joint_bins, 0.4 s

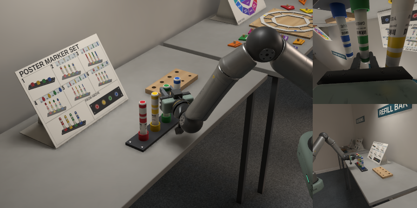R joints -19 45 -20 111 -103 71 -20, 609 -178 926, 41 -91 2, 91 41 0, 25. Torso joints 430. Base. Camera 529 1259 1712, 7 -86 -51, -100 -7 -1

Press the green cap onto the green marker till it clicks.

127 122 127 129 128 127 123 0 128 128 128 128
